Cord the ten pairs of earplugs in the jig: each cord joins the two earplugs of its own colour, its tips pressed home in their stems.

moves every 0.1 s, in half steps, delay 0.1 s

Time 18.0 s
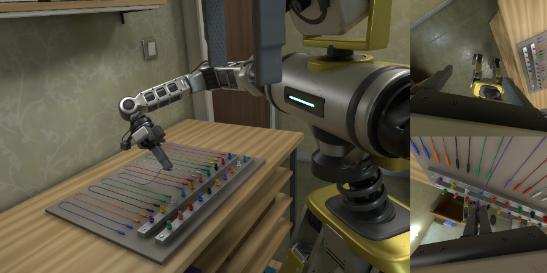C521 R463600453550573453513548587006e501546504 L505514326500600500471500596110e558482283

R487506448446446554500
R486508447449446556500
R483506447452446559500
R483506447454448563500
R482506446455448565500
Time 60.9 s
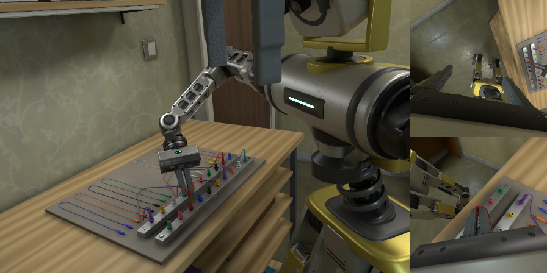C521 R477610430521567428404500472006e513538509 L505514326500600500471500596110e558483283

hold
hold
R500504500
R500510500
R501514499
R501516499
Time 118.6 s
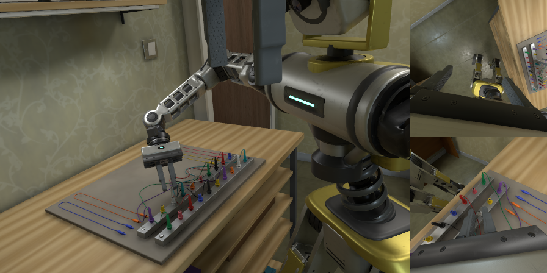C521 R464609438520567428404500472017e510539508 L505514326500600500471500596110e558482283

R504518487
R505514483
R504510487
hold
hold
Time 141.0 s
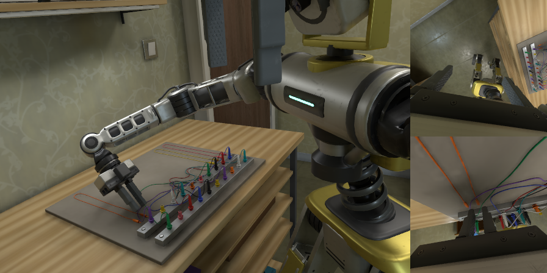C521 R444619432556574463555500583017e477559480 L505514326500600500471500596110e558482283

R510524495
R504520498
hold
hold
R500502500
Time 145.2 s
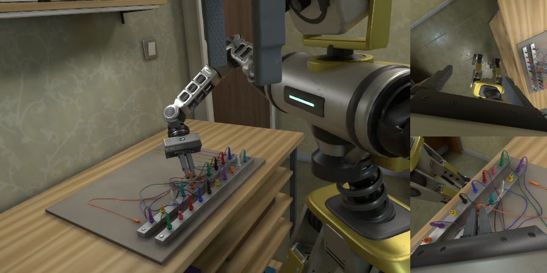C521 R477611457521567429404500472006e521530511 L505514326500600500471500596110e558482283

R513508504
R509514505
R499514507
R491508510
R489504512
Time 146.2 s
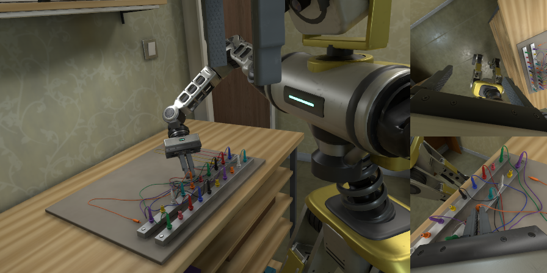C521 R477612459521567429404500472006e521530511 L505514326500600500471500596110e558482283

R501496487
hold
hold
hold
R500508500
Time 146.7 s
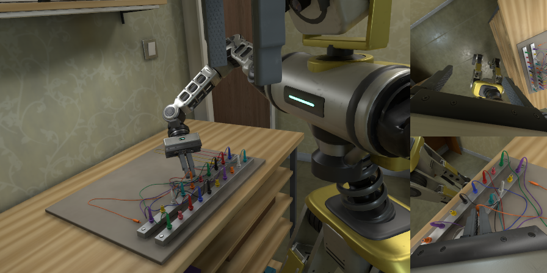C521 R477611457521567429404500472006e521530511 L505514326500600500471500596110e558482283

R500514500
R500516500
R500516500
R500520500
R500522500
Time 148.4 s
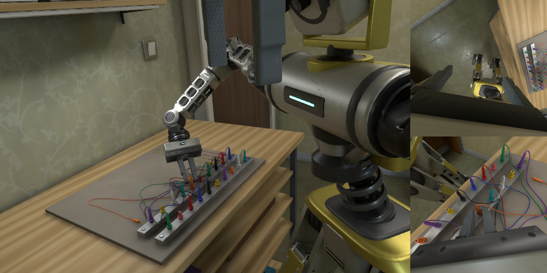C521 R477615457521567429404500472017e519532511 L505514326500600500471500596110e558482283

R491460522503504494500
R485454516506512484500
R477468498514524464500
R471484479521536446500
R461494465529546435500
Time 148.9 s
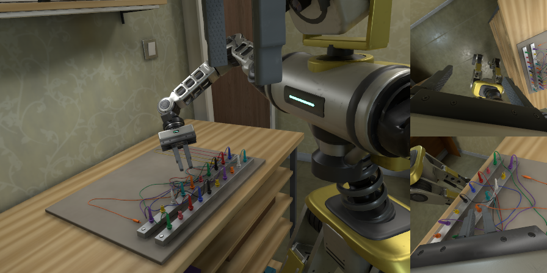C521 R474605460523568430403515482017e520529511 L505514326500600500471500596110e558482283

R454496461535550429500
R451496459539554427500
R450494457542556430500
R451494456546556434500
R449494455549556437500
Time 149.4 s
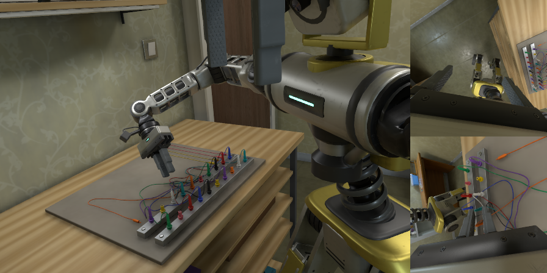C521 R461604450538570439436567538017e505543506 L505514326500600500471500596110e558482283

R447494455552558439500
R445498453554558441500e425528443
R446512452555558445500
R445528453558558450500
R450548457558556453500
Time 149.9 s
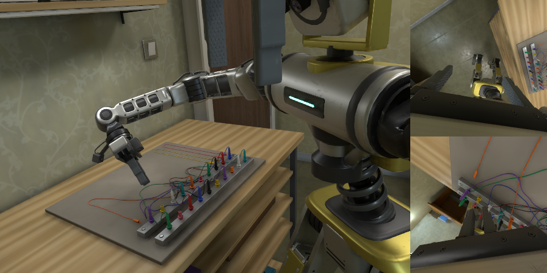C521 R447603437549572451509551585017e485553492 L505514326500600500471500596110e558483283

R457558464556552459500
R473548476542540471500
R487532488528526484500
R494516495514514494500
hold
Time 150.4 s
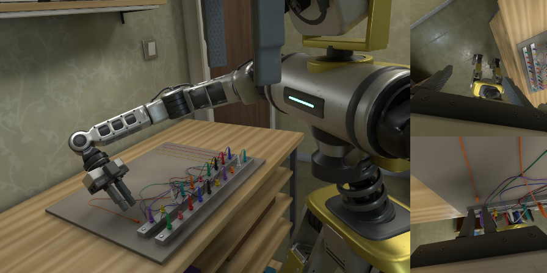C521 R437614429556574462553504585017e473559474 L505514326500600500471500596110e558483283

hold
hold
R515518492499498501500
R528534484
R523536489500498500500
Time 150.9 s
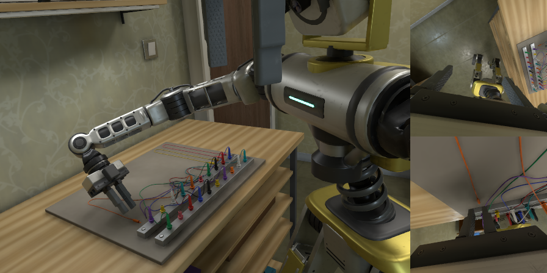C521 R438617428555574463556500583017e473559474 L505514326500600500471500596110e558483283

R514528494
R506518497
R501506499
hold
R500500500500500500483
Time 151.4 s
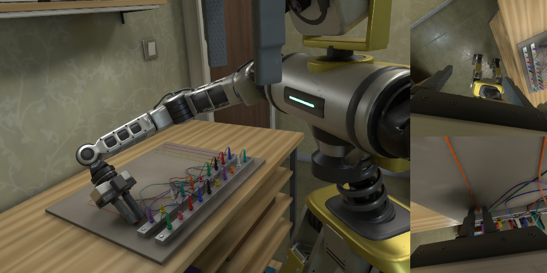C521 R442623426556574463555500584017e474562474 L505514326500600500471500596110e558483283

hold
hold
hold
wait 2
R500484500
R500464500497498500500
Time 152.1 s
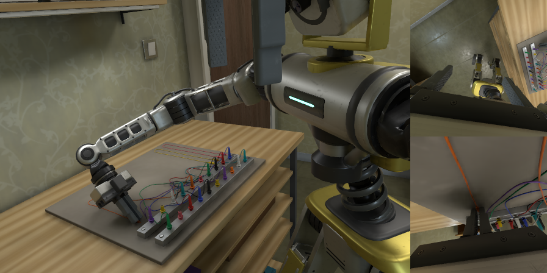C521 R442623426556574463555500584006e474562474 L505514326500600500471500596110e558483283

R503438503490492505500e504470522
R509420508481484512500
R528418523466468523500
R550428540452454532500
R572456554444448541500
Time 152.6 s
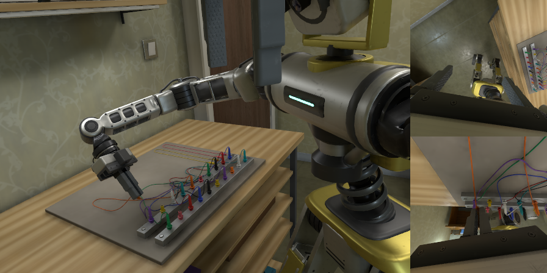C521 R446604429553574458537524590006e478555484 L505514326500600500471500596110e558482283

R587484565443444545500
R591498569445444550500
R591504569445444552500
R590506568449446554500
R588506566453448555500
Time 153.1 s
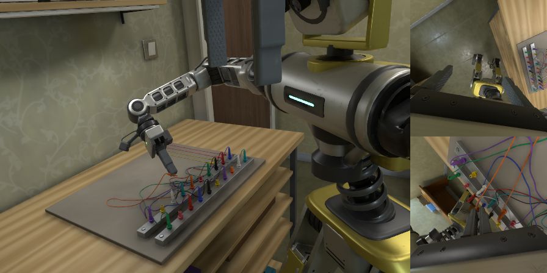C521 R470601447544571445470569566006e505543506 L505514326500600500471500596110e558482283

R587506565455448559500e593430519
R584506565458450562500e601454513
R583506564461450564500e609470507
R584506562463448569500e602474497
R582506558467448570500e600484491
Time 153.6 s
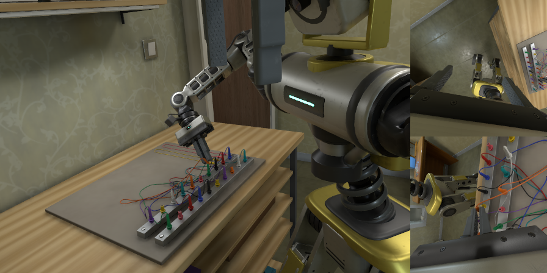C521 R493603465531569434414549511006e533526512 L505514326500600500471500596110e558482283

R575508554471452568500e590496487
R555520541479462554500
R535532526486474536500
R516534512494486519500
R504526504
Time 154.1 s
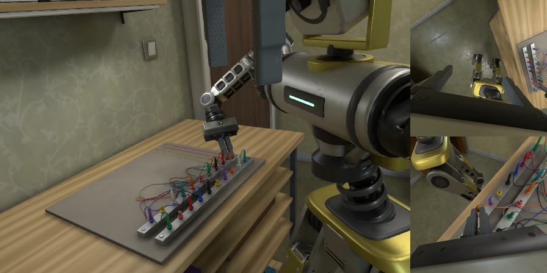C521 R508608476521567428404501473006e553526509 L505514326500600500471500596110e558482283

R501514501
hold
hold
R497506500
R497512500
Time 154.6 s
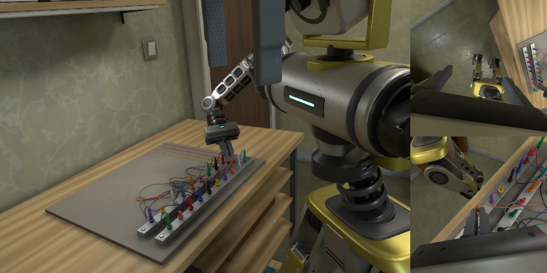C521 R509611476521567429404500472006e552527510 L505514326500600500471500596110e558482283

R499516501
R500516500
R500518500
R500522500
hold
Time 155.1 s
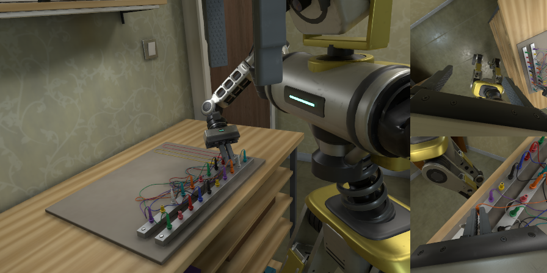C521 R509614476521566428404500472006e550528510 L505514326500600500471500596110e558482283

hold
hold
R499506501
R497502500504500501511
hold
R500502500501500501500
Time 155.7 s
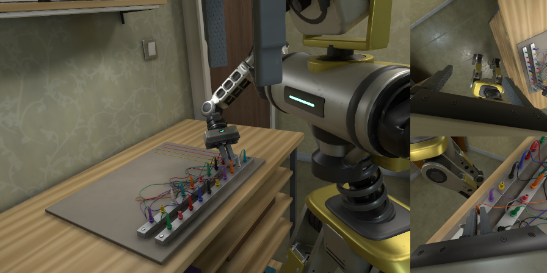C521 R508615476521567429404500472017e549529511 L505514326500600500471500596110e558482283

hold
R499498501
R496486510
R493474520
R493462529501504493500
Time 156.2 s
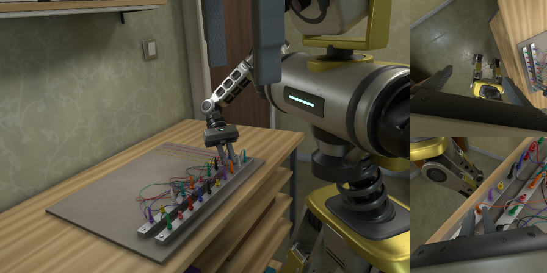C521 R508614477521567429404500472017e550528510 L505514326500600500471500596110e558482283

R493456532505510483500
R493466534514524464500
R493482537521536446500
R492494544529546435500
R493496550535550429500
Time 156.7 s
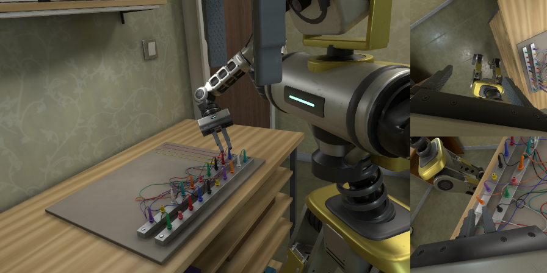C521 R506604487527568432406533495017e548523510 L505514326500600500471500596110e558482283

R491496551540552429500
R490494550543554431500
R488494549546556434500
R488494549548556435500
R487496547551556438500
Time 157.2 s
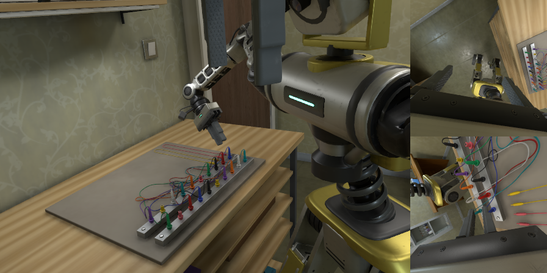C521 R503603501541571443457571556017e535520510 L505514326500600500471500596110e558482283

R485498546554556443500
R484512545557556446500
R484528545557556449500
R484548539558556453500
R485558532556552459500
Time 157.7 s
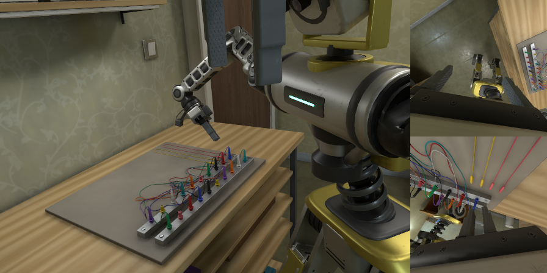C521 R499607514552573455529534589017e523524510 L505514326500600500471500596110e558482283

R490548520542538471500
R496530510528524484500
R499514504514512494500
hold
hold
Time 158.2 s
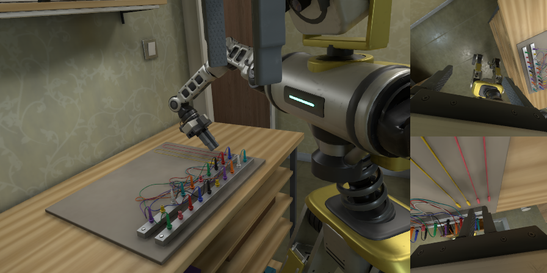C521 R497616518556574462556500583017e516531510 L505514326500600500471500596110e558482283

R499500499500500500500
hold
R500500500
R503502500
R515516492
R528532484500498500500
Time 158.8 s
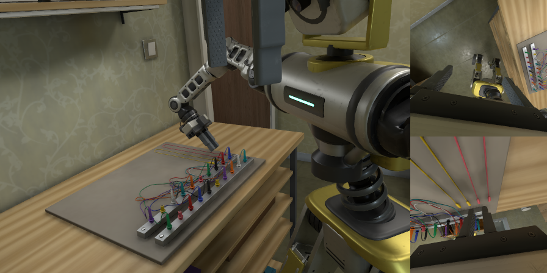C521 R497616518555574462556500583017e516531510 L505514326500600500471500596110e558482283

R525534487
R514528494
R506516497
R501506499
hold
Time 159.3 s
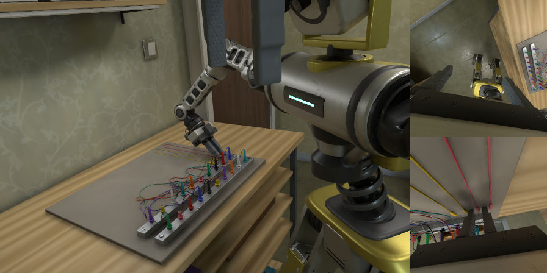C521 R502623515556574463555500583017e516532510 L505514326500600500471500596110e558482283

R500500500500500500483
hold
hold
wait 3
R500484500
R500464500499500501500
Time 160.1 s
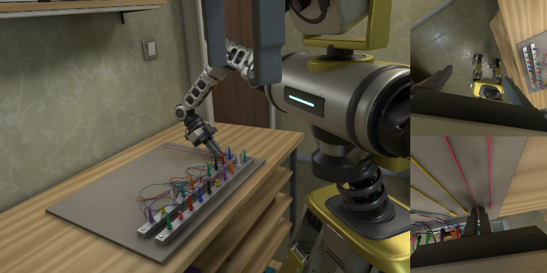C521 R502623515556574463555500583006e516532510 L505514326500600500471500596110e558482283

R500438500492492506500
R498418496481482512500
R496418483464468522500
R493430469451456534500
R486456455444448541500
